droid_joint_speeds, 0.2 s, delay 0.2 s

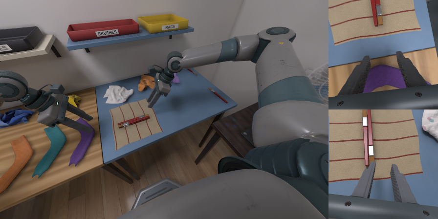R joints 103 49 -109 119 99 -49 -13, 555 -122 85, 11 48 -87, 98 -20 1, 34. L joints 85 54 -80 120 98 -78 -24, 519 184 100, 0 -34 -94, -100 0 0, 59. Torso joints 588. Base. Head -23 49. Camera 127 -30 530, 60 -25 -76, -38 -92 0

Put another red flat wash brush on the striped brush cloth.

[0.09, 0.38, -0.11, -0.14, 0.05, 0.05, -0.04, 0.73, 0.00, 0.00, 0.00, 0.00, 0.00, 0.00, 0.00, 0.54, 0.000, 0.000, 0.000, 0.00, 0.00, 0.00]
